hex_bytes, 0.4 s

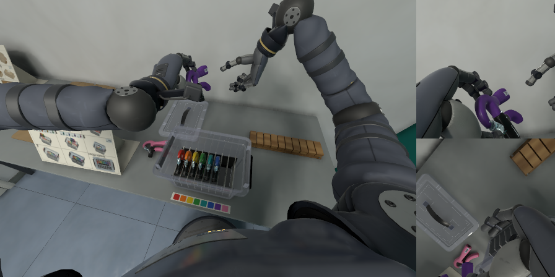R 74 266 457, -87 47 14, 49 87 8, 64, tips 15 7 125, 24 86 126, 7 87 126, -10 41 66, -22 39 60. L -48 224 373, 36 70 61, 8 63 -77, 50, tips 15 -13 124, 25 -79 125, 5 -77 125, -10 -42 56, -22 -42 51. Base. Camera 620, 0 81 59, 100 0 0

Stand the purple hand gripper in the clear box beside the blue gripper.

65298E71A79B70367154780080080080080080080080080080080080080080080095292963649171F83AA18800800800800800800800800800800800800800800800800800800
